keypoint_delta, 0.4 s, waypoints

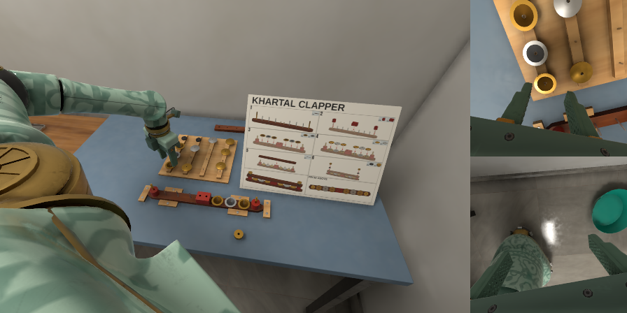R 353 636 -424, -1 100 -1, 1 -1 -100, 110. L -226 520 497, 0 100 1, 78 0 -62, 48. Base. Head 43 46. Camera 1401, 0 72 70, 100 0 0

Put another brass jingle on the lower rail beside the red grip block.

R500500500499500500502500500 L496508505499500501497499498 E499500
